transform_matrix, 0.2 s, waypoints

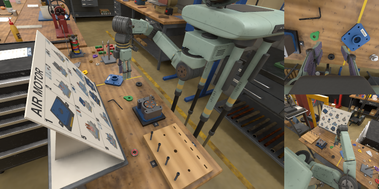R 562 -141 97, -1 1 -100, 12 -99 -1, 58. Base. Camera 812 504 524, -39 -66 -64, -89 46 7
matrix: 0.993 0.119 -0.008 0.562 0.119 -0.993 0.012 -0.141 -0.006 -0.013 -1.000 0.097; gripper: 0.058
base: 0.000 0.000 0.000

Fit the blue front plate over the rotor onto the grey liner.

matrix: 1.000 0.014 0.001 0.572 0.014 -1.000 -0.005 -0.198 0.001 0.005 -1.000 0.085
